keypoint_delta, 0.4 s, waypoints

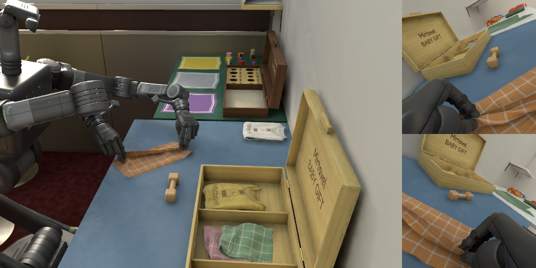R -297 734 1213, 35 92 -15, 50 -32 -80, 0, tips 15 40 125, 25 48 125, 6 46 125, -10 43 56, -22 42 51. L -79 735 1294, -7 92 -39, -45 32 83, 0, tips 13 -39 125, 24 -49 125, 7 -51 126, -10 -43 56, -22 -42 51. Base. Camera 1561, -1 47 88, 100 1 0

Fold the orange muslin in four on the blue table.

R498501502498501504502499496t505534483i493484492m498486490r500500500l501499501 L499500503499499498499499498t504482494i497508497m499508496r500500500l500500500 B500500500
